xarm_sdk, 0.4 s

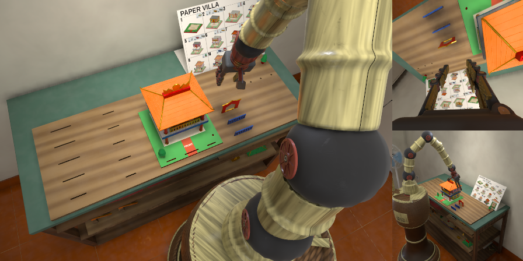R 402 -400 238, 25 -23 -94, 69 72 1, 49. Base. Camera 121 173 984, 27 -39 -88, -76 -65 6
arm.set_servo_cartesian([402.0, -399.8, 238.2, 179.4, 20.0, 136.0])
arm.set_gripper_position(317)
base.move(0.0, 0.0, 0.0)

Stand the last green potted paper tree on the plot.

arm.set_servo_cartesian([390.9, -500.7, 213.2, 180.1, 20.2, 142.4])
base.move(0.2, 0.1, 0.0)
